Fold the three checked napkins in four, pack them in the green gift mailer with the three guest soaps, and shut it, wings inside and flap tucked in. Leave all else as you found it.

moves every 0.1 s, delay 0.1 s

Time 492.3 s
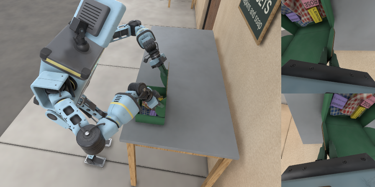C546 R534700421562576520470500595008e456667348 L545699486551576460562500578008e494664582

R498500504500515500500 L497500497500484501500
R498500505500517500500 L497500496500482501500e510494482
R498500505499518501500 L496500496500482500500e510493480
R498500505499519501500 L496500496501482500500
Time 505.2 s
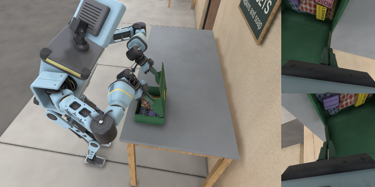C546 R522699425569570484524498597004e467665359 L531697484571570492509502600002e502661565

R492507501499501492500 L491507502499499492500
R492507501499501492500 L492507502499500492500e501504499
R492507500498501491500 L492507502498500492500e500504497
R492507501498500491500 L492508502498499492500
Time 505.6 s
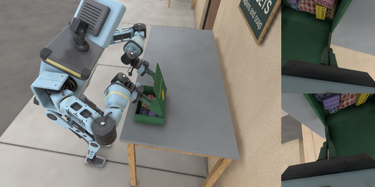C546 R518702426578559482525497597004e467669359 L527700485580559491509503600002e502663565

R493507501499501492500 L492508501498499493500
R493509501499501493500 L492509501499500493500
R493508501498501492500 L493508501499500493500
R493508501498501493500 L493509502498500494500
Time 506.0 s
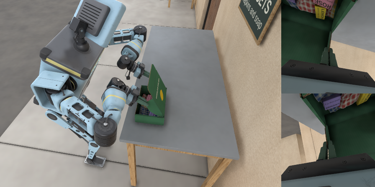C546 R515705427586548481524496597004e467672360 L524703486587547490510504599002e503667564

R493508501499500494500 L493509502498499494500
R494508500499500494500e502505504 L493509502499499495500
R496507500499501495500 L495508501499500497500
R497505500500501497500 L497506501499500499500e500502496
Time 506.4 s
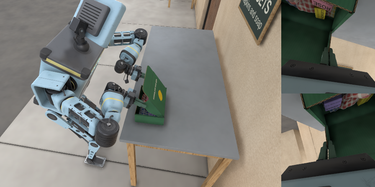C546 R512708427590538480523495597004e468676362 L521706486593536489510505599002e503672561

R498504500 L498505501
R499502499500500500500
hold
hold
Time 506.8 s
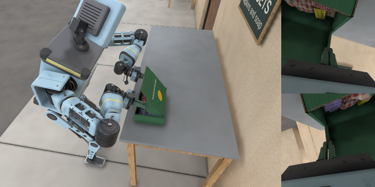C546 R511709427591535481523495597004e469677362 L521707486593534489510505599002e504672560

hold
R501501500
R502501500 L501502500 B498500500
R504501499 L504503500 B496500500
R506502498 L505503499 B494500500
R508501498 L507503499 B492500500
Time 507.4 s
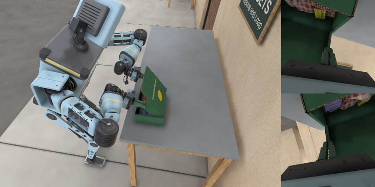C546 R511709427591536481523495597004e468677362 L521707486593534489510505599002e503672560

R510501498 L509502499 B491500500
R511501497 L510502499500500503500 B490500500
R512501497 L512502499 B488500500
R514501497 L514503498 B486500500
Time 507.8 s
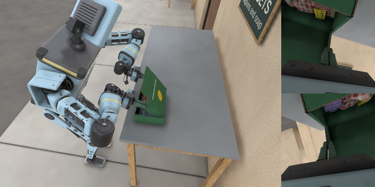C546 R511709427591536481522495597004e463677362 L521707486593534488511505599002e498672562

R515501497e500496499 L514502498e499495502 B486500500
R515501496e500495500 L515502498e499496502 B485500500
R516501496e500497500 L516502498e499497502 B485500500
R516501496e500499500 L516503498e499496502 B484500500
